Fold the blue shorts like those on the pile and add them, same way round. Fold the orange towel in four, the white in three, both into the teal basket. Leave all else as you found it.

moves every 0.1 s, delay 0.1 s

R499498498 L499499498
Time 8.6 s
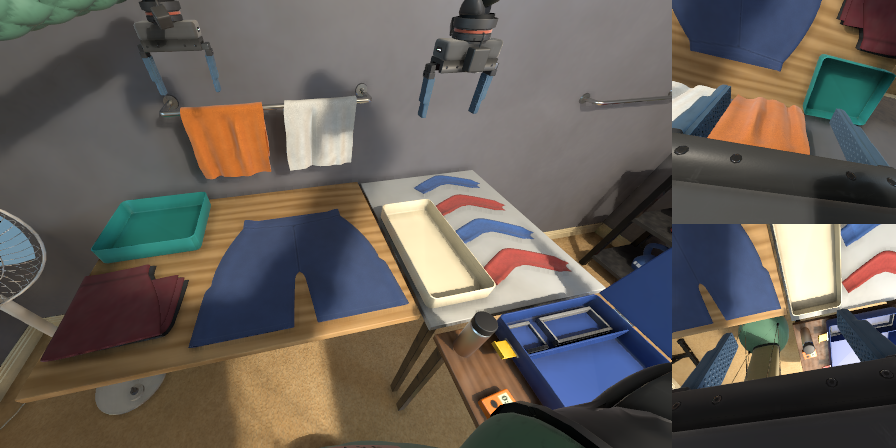C544 R562549391500600500598500520110e653474304 L416545415500600500402500480110e346517312

hold
R500499498
R500499497500501501500
R501499496500503502500
R502499496500504503500e499501503
R502500495499504504500e499501502
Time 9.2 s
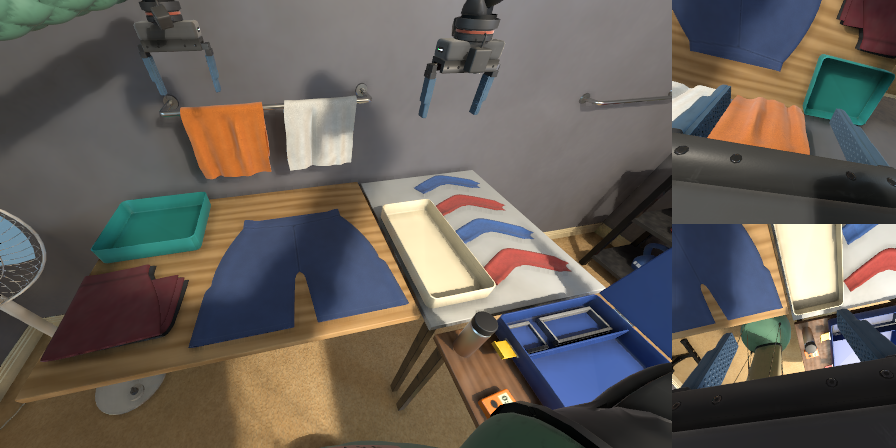C544 R562549391498600500599502517110e655476303 L416545415500600500402500480110e346517312

R502500494499505505500e501503502
R502500494499506506500e504505500
R503500493499507506500e505506499
R503501493498508507500e506507498
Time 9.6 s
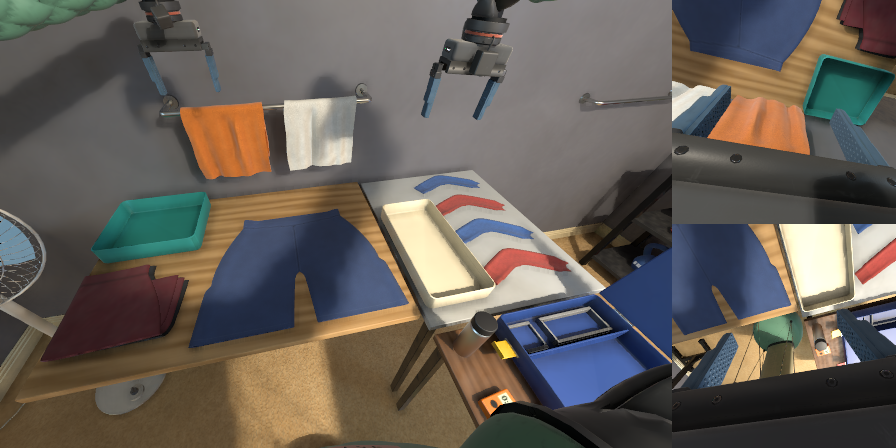C544 R564550389489599499599511509110e659478299 L416545415500600500402500480110e346517312

R503500492497509508500e507507497
R503501492497511509500e508509497
R502501492497512510500e510510495
R502502491496512511500e510512495
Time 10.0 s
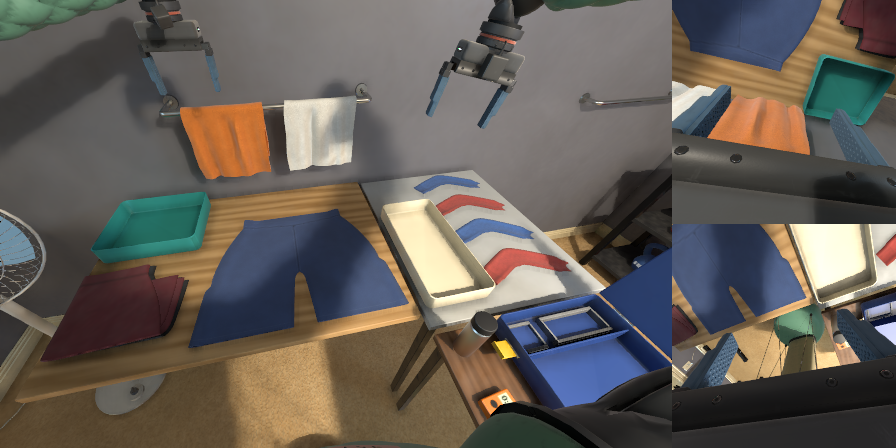C544 R565551386476597497597524493110e665483294 L416545415500600500402500480110e346517312

R501500492495513512500e511513494
R500500493495515513500e512516494
R500500493494517514500e512517493
R499500494492518515500e512519494
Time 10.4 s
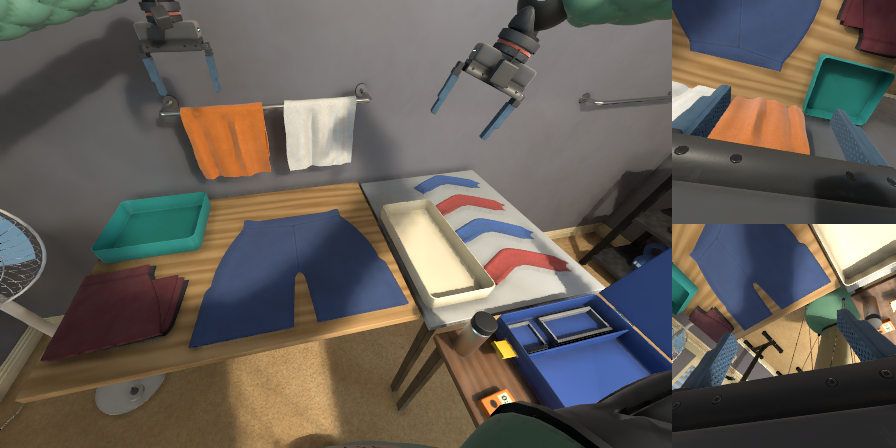C544 R566552383457590498587540470110e673492287 L416545415500600500402500480110e346517312

R498499495490519517500e512521494
R497498496488520518500e513522494
R497497498487521519500e512524495
R497497501485521520500
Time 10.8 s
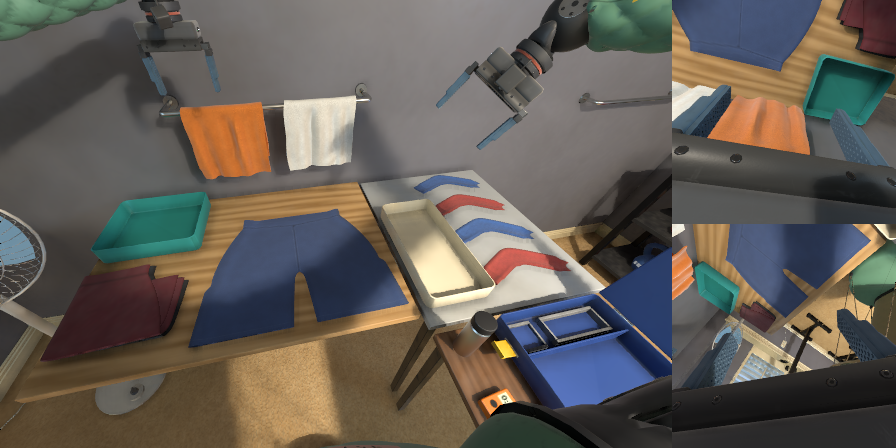C544 R565553382435576500561552440110e680503281 L416545415500600500402500480110e346517312

R498497502483522520500e511529497
R498496504481522521500e510527496
R497495505479521522500e509529499
R497496506477520523500e509532500
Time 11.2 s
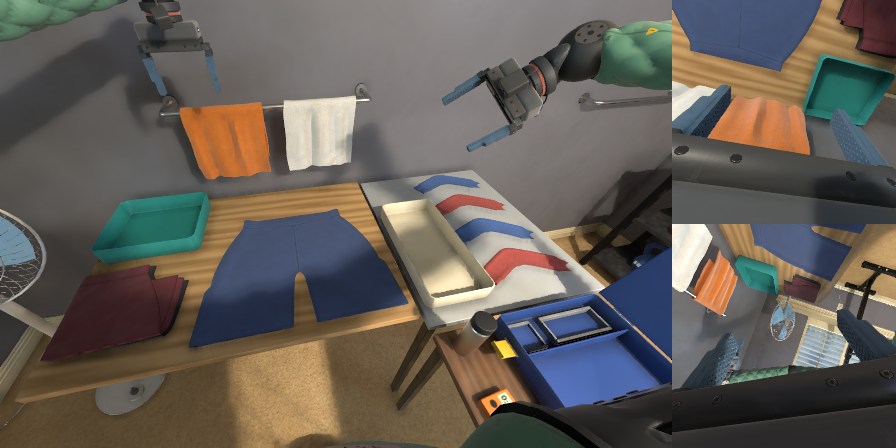C544 R564552384417556507524547415110e684513278 L416545415500600500402500480110e346517312

R497497507476519523500e508535502
R497498510473519524500e507541505
R497499511472517524500e506542506
R496502512471515524500e504548510
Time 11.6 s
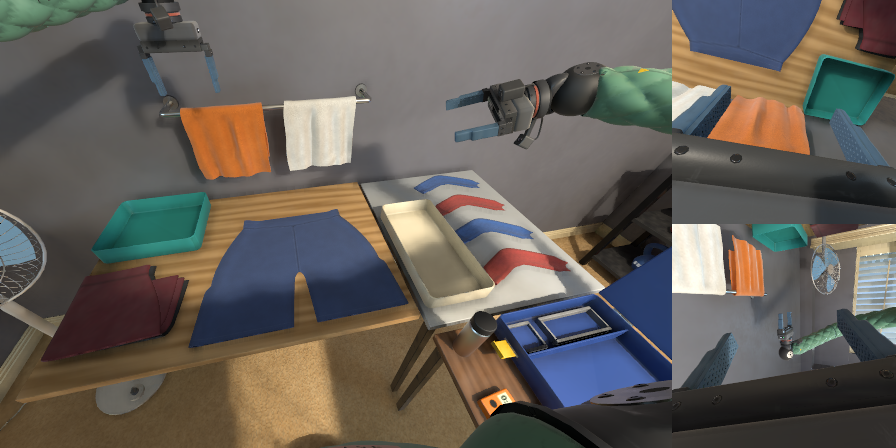C544 R563551390405524520481505402110e689531276 L416545415500600500402500480110e345517312

R494504513469514525500e503549511
R493506515467513525500e500550515
R490509515466511525500
R487513515465509526500e496556519
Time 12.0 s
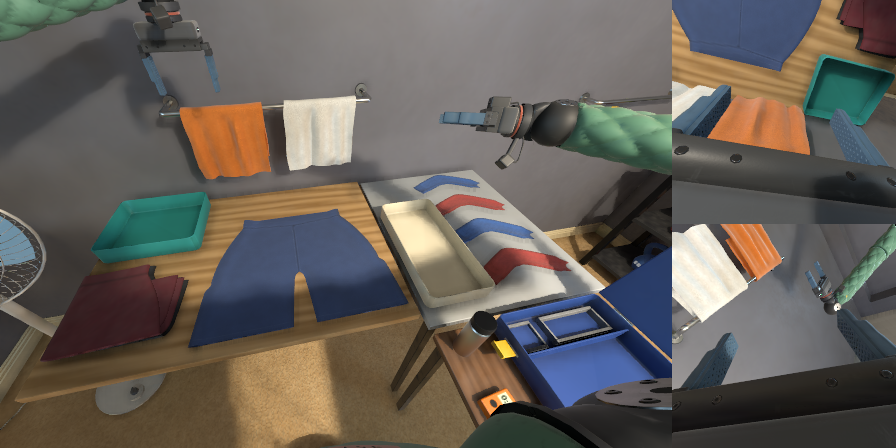C544 R560554398406501534470450419110e689548280 L416545415500600500402500480110e345517312

R483516515463507526500e493556521
R478517515463506525500e489553525
R474521514463504523500e486547528
R469523511462502522500
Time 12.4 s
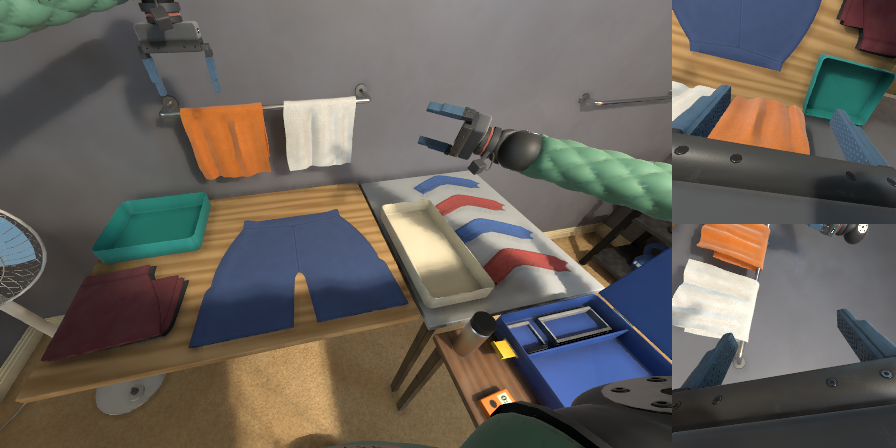C544 R551562406412488547493407464110e685568289 L416545415500600500402500480110e345517312

R464525509460501521500
R459528505460500520500
R454529501460499518500
R450530496459497516500
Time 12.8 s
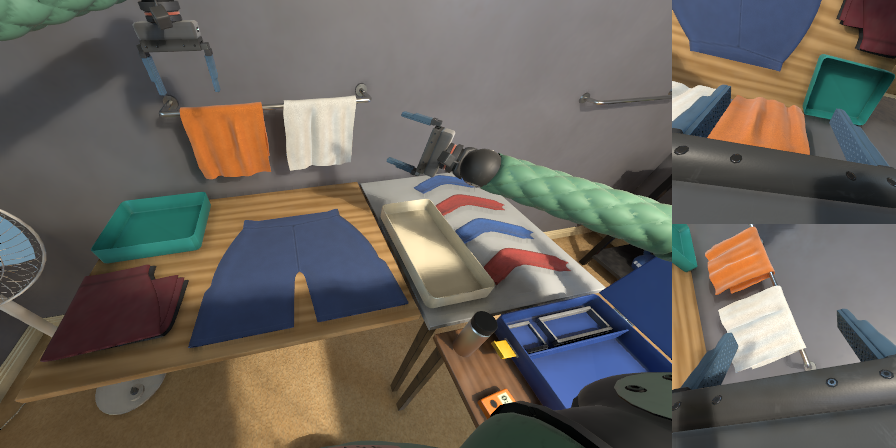C544 R535574410416492554525406524110e677584302 L416545415500600500402500480110e346517312

R446530491459497514500
R443530486459497512500
R442529480460496510500e470512540
R444527476461496507500e469504541
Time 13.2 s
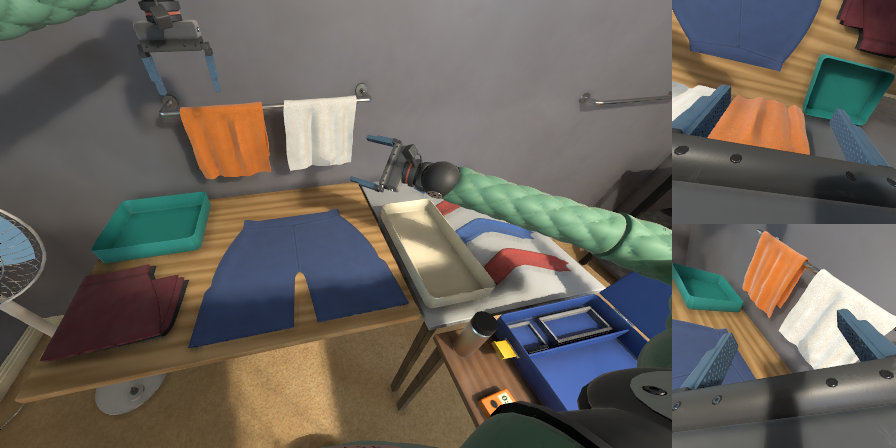C544 R511588407414506551539445574110e666592317 L416545415500600500402500480110e346516312

R446525474462496503500e469501541
R450523472464497500500e468498540
R454519471467498498500e469495538
R460516470469500495500e470492536
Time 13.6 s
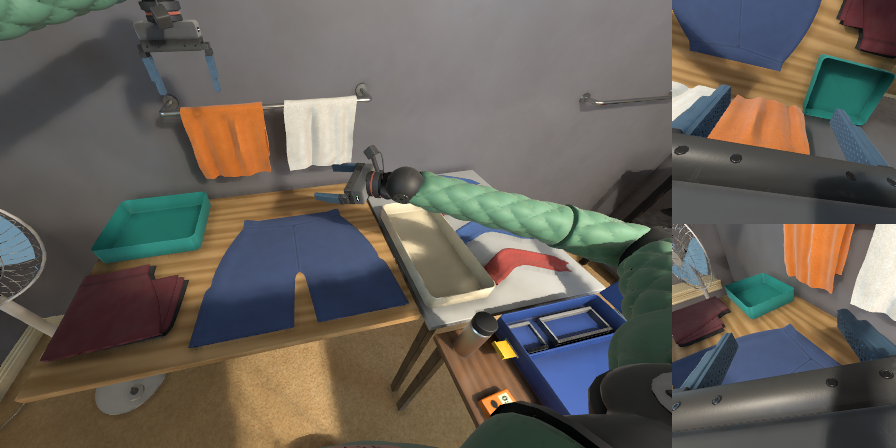C544 R491598398411524539538491592110e657594329 L416545415500600500402500480110e346517312

R465513471471501493500e469490535
R470511472473502491500e469488533
R475510473476502490500e470486531
R479508473478503489500e470485529
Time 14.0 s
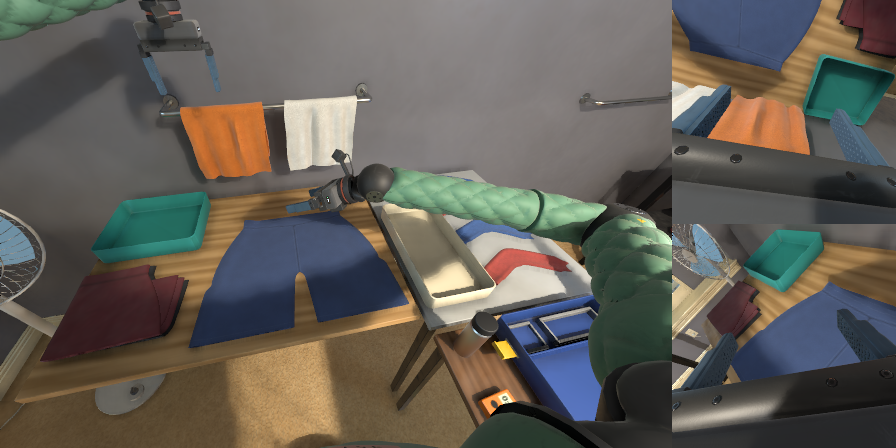C544 R474606384416549522541532585110e642588346 L416545415500600500402500480110e346517312

R483507474480504487500e470483528
R487506475481505486500e470482526
R491505477483506486500e472482523
R493504477486506486500e471481522
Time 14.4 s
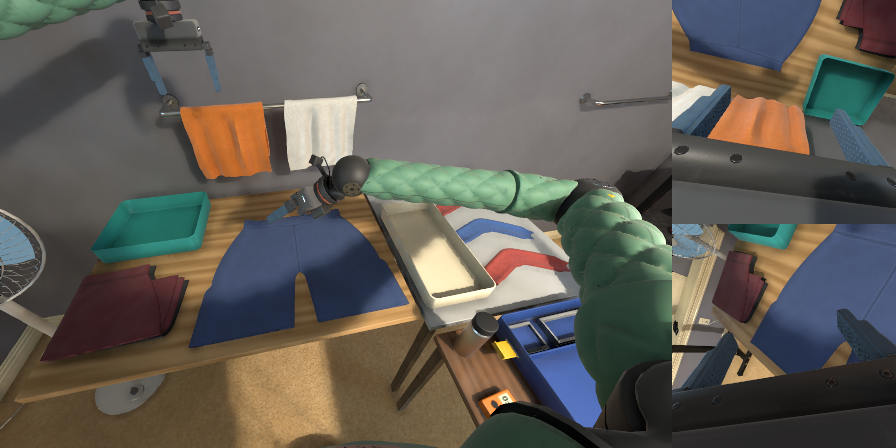C544 R468610373428569510555547569110e631580356 L416545414500600500402500480110e346516312

R496503478488506486500e472481520
R499502479489507485500e475482518
R501501481490508485500e473480517
R503500482491508485500e476481515
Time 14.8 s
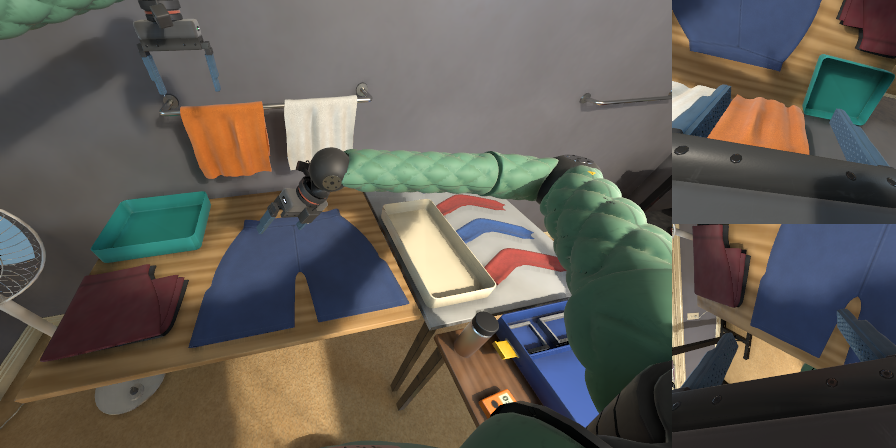C544 R466611365445584503571545554110e621571364 L416545414500600500402500480110e347516312

R505500483493507485500e478483513
R506499485495507486500e478481512
R507499487496507487500e480483510
R507498488496507487500e481485509
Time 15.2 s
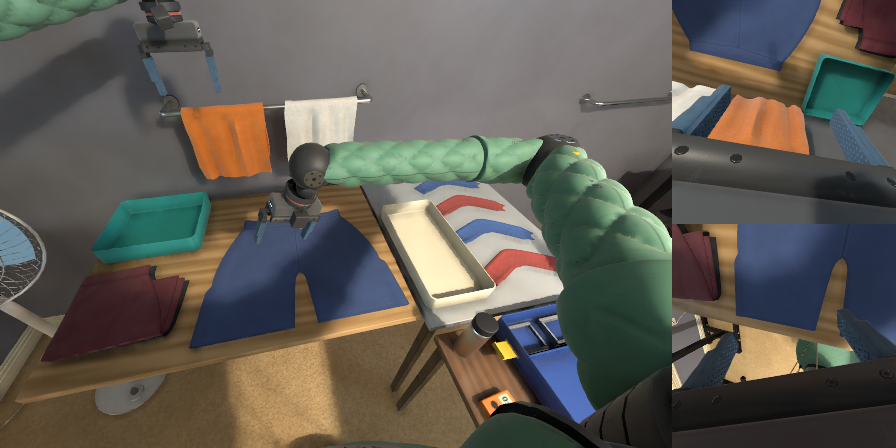C544 R468612358464593499585533541110e612562369 L416545414500600500402500480110e347516312

R508496489497506488500e482484508
R508498490498506489500e485486507
R508496492499506490500e487487506
R507495493500505491500
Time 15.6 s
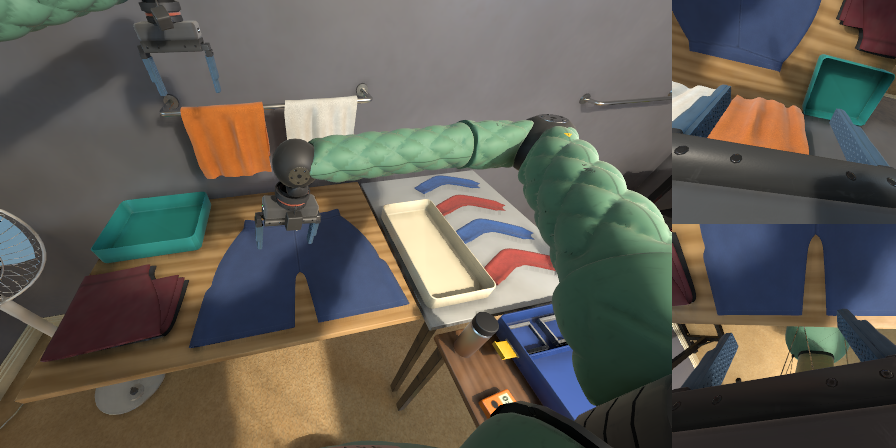C544 R472611354481598498593519531110e606554372 L416545414500600500402500480110e347517312

R508497493500505491500
R507495495500504493500
R507496495501504494500
R506496496501503494500e492492503
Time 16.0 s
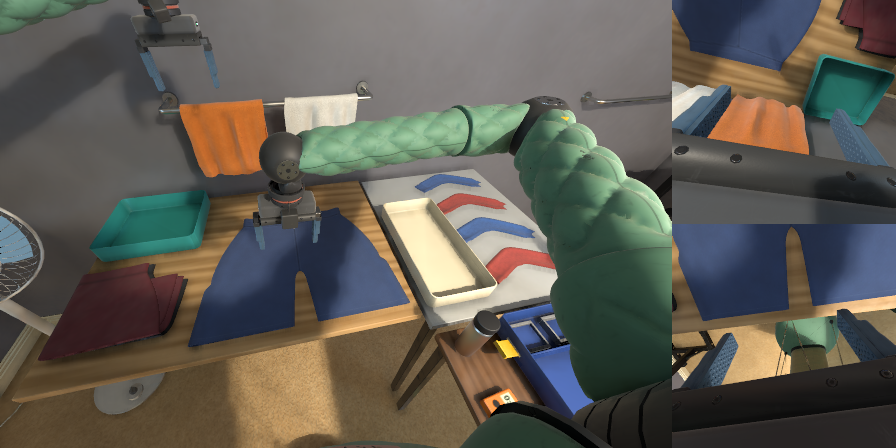C544 R475608352493600499597507524110e602548374 L416543414500600500402500480110e347516312

R504497497500502495500e493493502
R504498497500502497500
R503499497500502498500
hold
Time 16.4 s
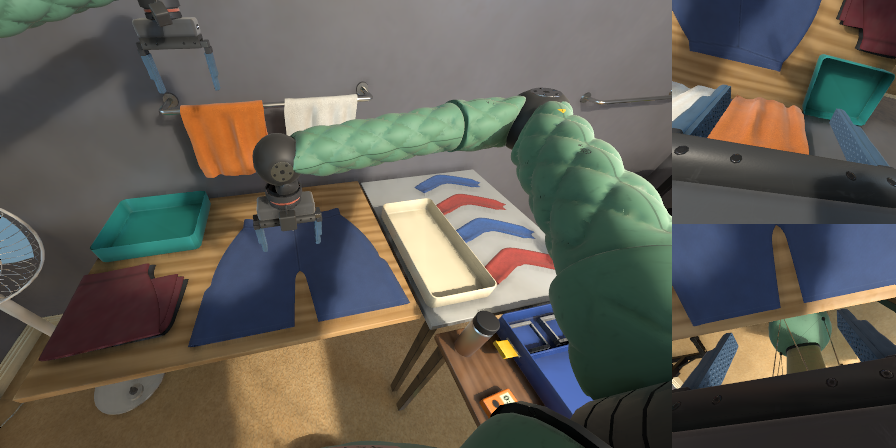C544 R476608351499600499598501521110e600545374 L416544414500600500402500480110e347516312

hold
hold
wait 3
R502498498
hold
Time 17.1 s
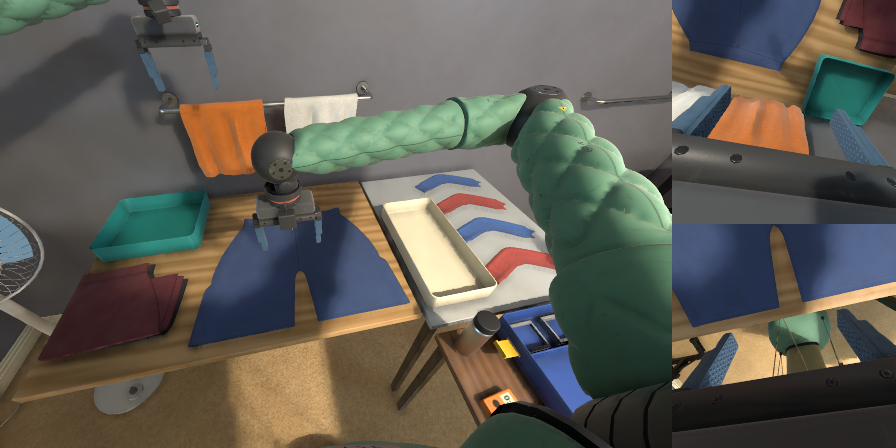C544 R476608351500600500598500520110e599545374 L416543414500600500402500480110e347516312

hold
R501498499500500500460 L502499499500500500460
R498499498500500500460 L501503500500500500460e504503508
R493500496500500500460 L501509501500500500460e503504507
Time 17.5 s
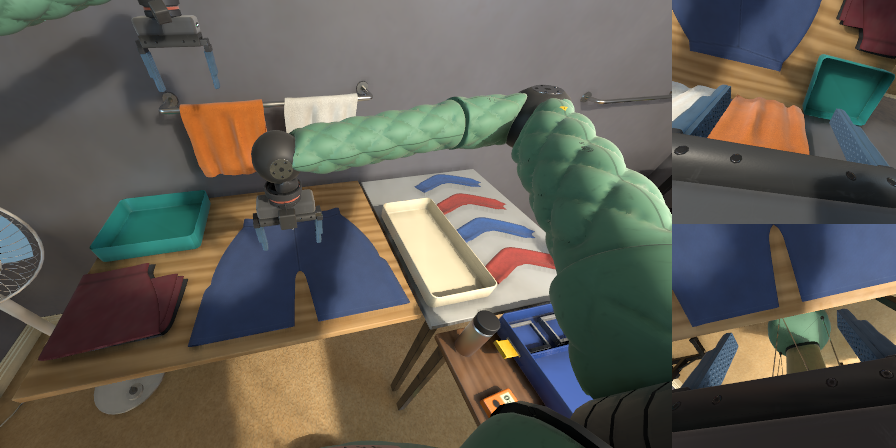C544 R476608350500600500598500520100e599545374 L416545415500600500402500480091e347517312

R486502494501500500460 L501518502500500500460
R480504492501500500466 L502529503500500500474
R474504491500500500500 L501536505
R472507490 L501540506
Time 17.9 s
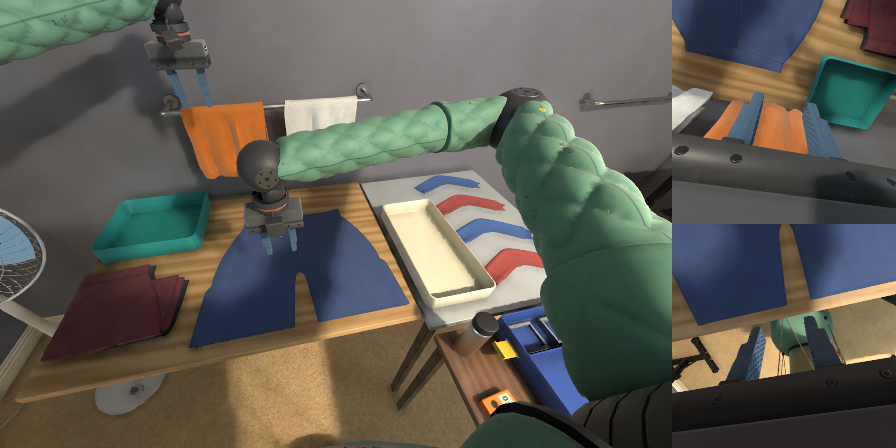C544 R469610348500600500598500520044e592546376 L417556416500600499402500480044e346520313

R472509489 L502541505
R472510488e466509505 L503542505
R473511489e468508504 L502541505e504522509
R474512490 L503541505501500500500e504520508
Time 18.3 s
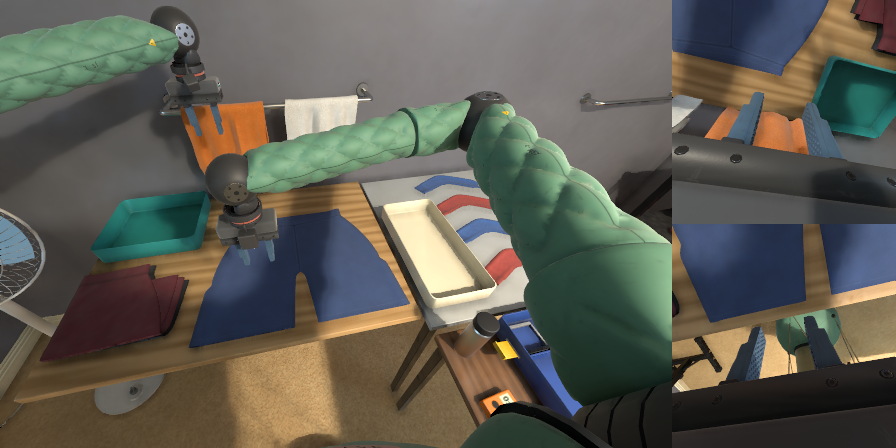C544 R456615343500600500598500520044e577548379 L417574419500600499402500480044e346529314

R475514490 L503542505
R475515491 L502542505
R475516491 L501542505
R475517491 L502542504
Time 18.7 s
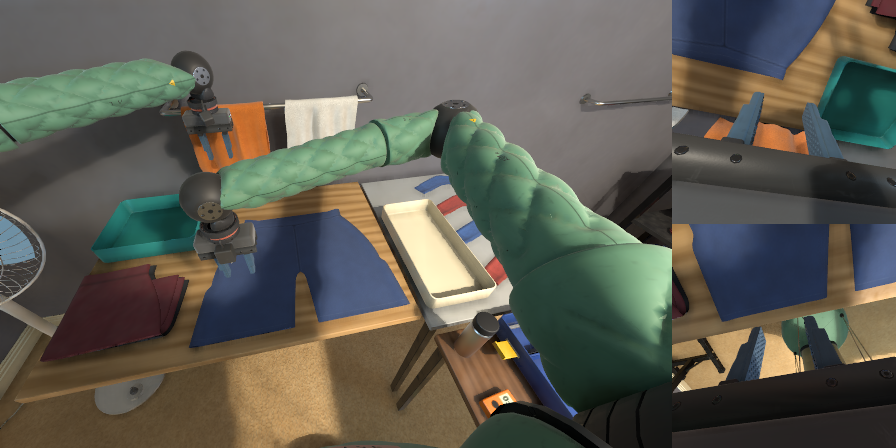C544 R443623339500600500598500520044e560554380 L417597422500600500402500480044e346540317

R476517491 L502541504
R477516491 L502541504e508521509
R478517492501500500500 L502541504
R478519492 L502542504
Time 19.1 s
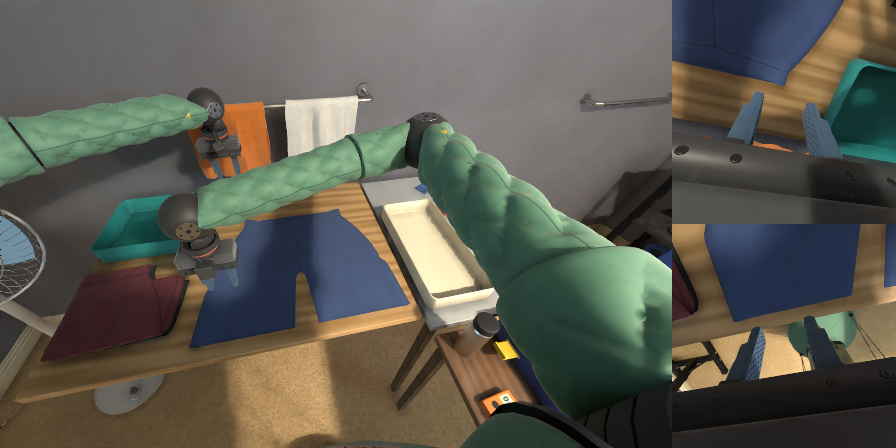C544 R432632336501600500598499520044e548560379 L418616424500600500402500480044e348548319

R478521492e475516496 L502543504
R479522493e476517495 L502541504
R479524493e479519495 L502542503
R480527493e479520494 L501542504
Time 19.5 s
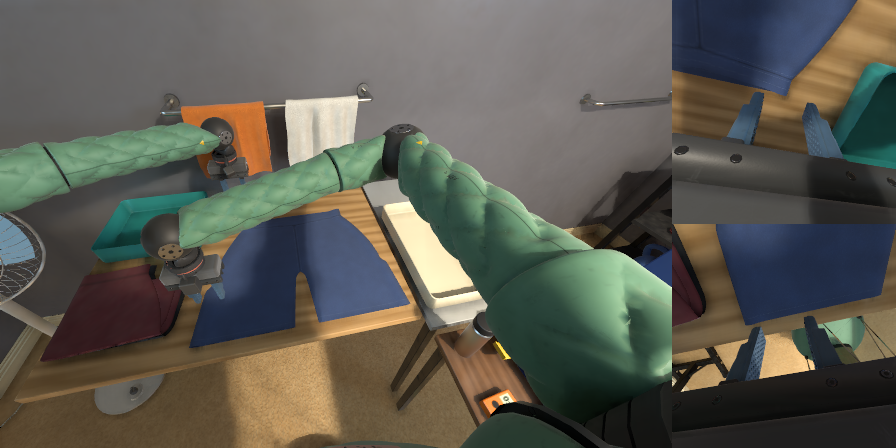C544 R422642333501600500598499520044e537566377 L418635426500600500402500480044e351558321

R481529493e479522493 L501542504
R482530494e480524492 L502541503
R484529494e482522492 L501537502
R487524496 L501531501
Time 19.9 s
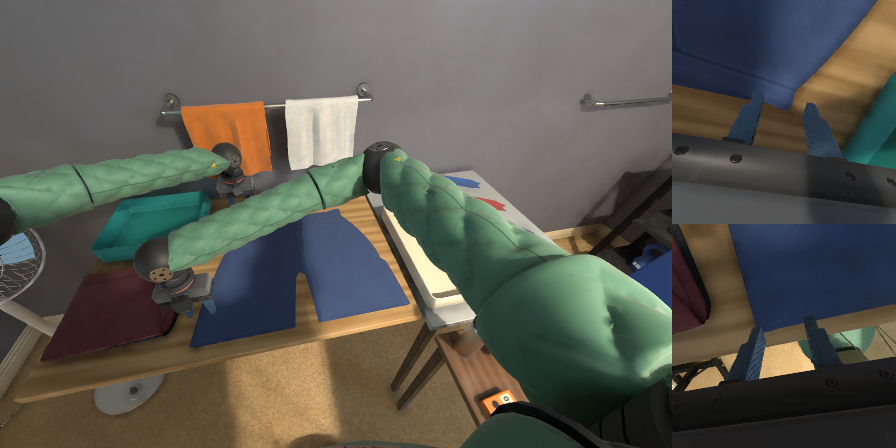C544 R414656331501600501598499520044e528574374 L418654428500600500402500480044e354566323

R491518496 L502522501
R495509498 L502512500
R498503498 L501503500
hold
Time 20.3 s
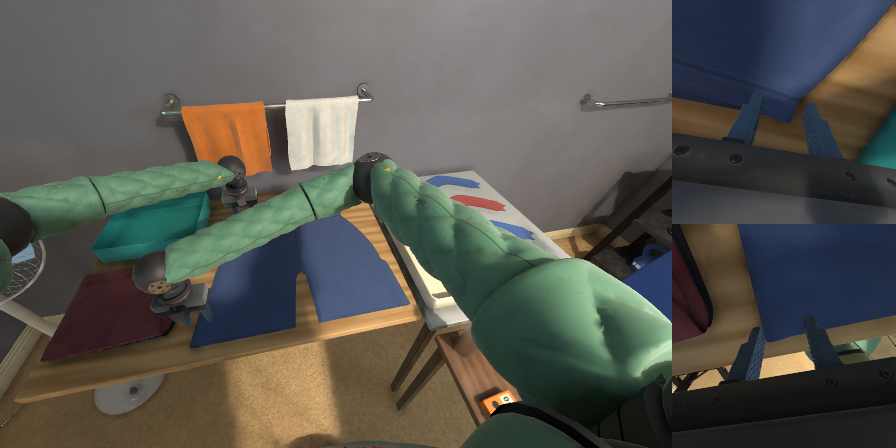C544 R411662330501600501598499520044e525578373 L419662429500600500402500480044e356570324

hold
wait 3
L502498499
L502497499
L502497499
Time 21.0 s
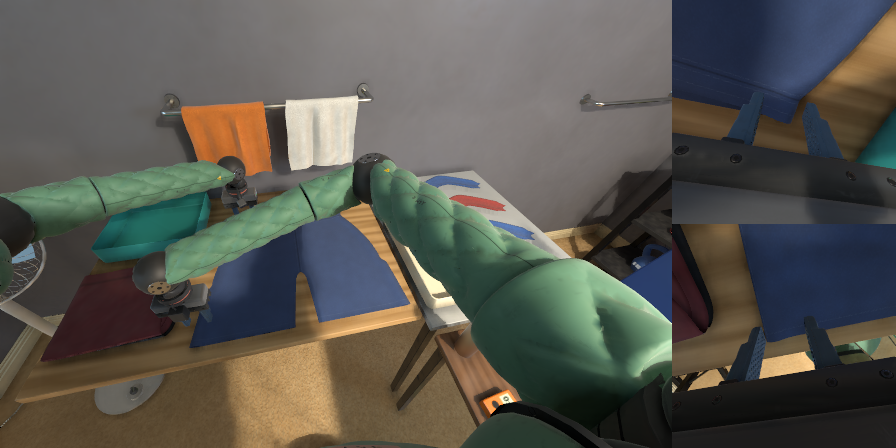C544 R411662330501600501598499520044e525578373 L419661429500600500402500480044e356570324

hold
hold
R501502499 L501502499
R502506499 L502506500
